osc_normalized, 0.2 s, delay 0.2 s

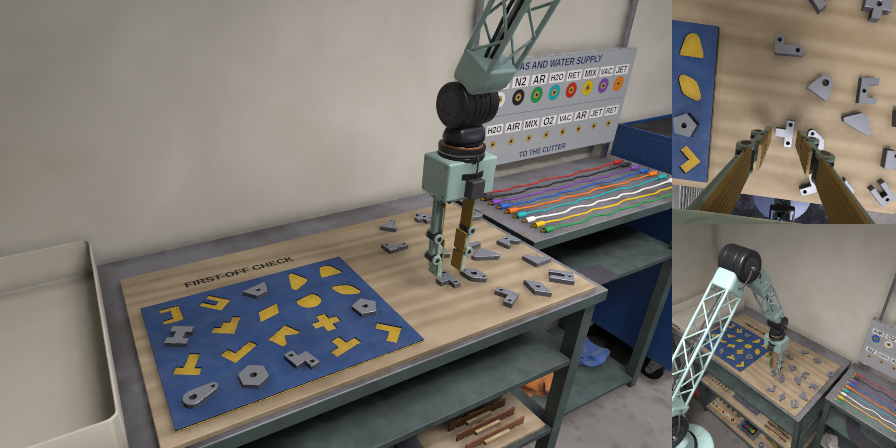R 36 -700 927, 1 0 -100, -100 6 -1, 48. Base. Camera 714 -21 1485, -45 -77 -45, -86 51 0

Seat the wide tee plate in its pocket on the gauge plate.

[0.000, 0.000, 0.000, 0.000, 0.000, 0.000, 0.45, 0.000, 0.000, 0.000]
